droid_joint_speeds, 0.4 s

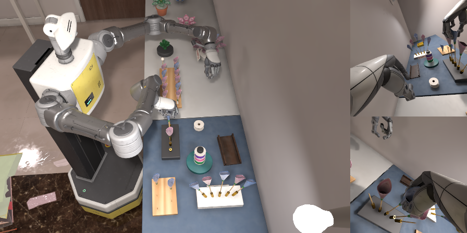R joints 96 36 -83 119 -124 77 -90, 492 48 250, 3 -1 -100, 94 33 3, 12, tips 16 33 134, 26 62 135, 7 61 135, -11 46 60. L joints 30 68 -17 99 109 -65 -26, 622 366 244, -4 -34 -94, -64 73 -24, 4, tips 17 -36 122, 18 -65 124, 7 -47 80, -11 -44 71. Torso joints 738. Base. Camera 811 -779 1397, -20 57 -79, 96 29 -3

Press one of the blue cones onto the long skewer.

[0.00, 0.00, 0.00, 0.00, 0.00, 0.00, 0.00, 0.85, 0.004, -0.046, 0.015, 0.003, 0.030, 0.011, 0.002, 0.022, 0.009, 0.000, 0.000, 0.000, 0.00, 0.00, 0.00, 0.00, 0.00, 0.00, 0.00, 0.96, 0.000, 0.000, 0.000, 0.000, 0.000, 0.000, 0.000, 0.000, 0.000, 0.000, 0.000, 0.000, 0.000, 0.000, 0.000, 0.000]
